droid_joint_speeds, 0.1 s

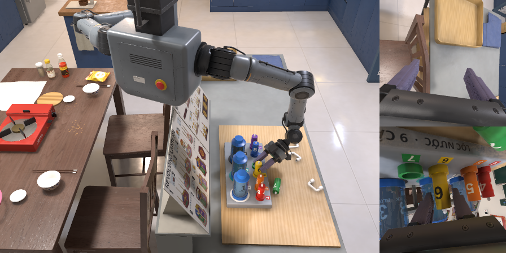R joints 58 59 -128 73 -65 47 -51, 114 -426 105, -68 53 -50, -62 -79 1, 40. L joints 76 63 -86 96 -48 -12 -46, 609 327 329, 52 -22 -83, 19 -91 36, 94. Torso joints 605. Base. Camera -1018 -620 1304, 68 33 -65, 42 -91 -2

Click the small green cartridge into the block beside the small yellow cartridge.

[0.40, 0.25, -0.03, 0.29, -0.33, -0.16, -0.13, 0.57, 0.00, 0.02, 0.00, 0.01, 0.00, 0.00, 0.00, 0.00, -0.001, 0.000, 0.000, 0.00]
